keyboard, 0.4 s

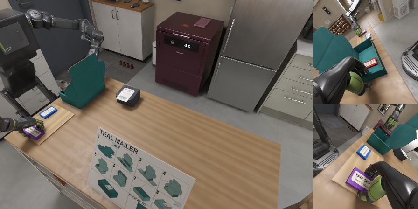R -662 829 588, 0 100 1, 48 -1 88, 50, tips 16 13 124, 21 78 125, 4 79 125, -12 79 122, -27 76 109. L -430 733 1066, -1 100 1, 30 0 95, 30, tips 15 -24 125, 21 -69 126, 4 -69 125, -13 -70 122, -28 -72 109. Base. Camera 1702, 2 71 70, 100 -3 0

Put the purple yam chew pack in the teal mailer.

R> d1 r6 x16 index 0 -2 0 middle 0 -2 0 little 0 -1 0 L> x1
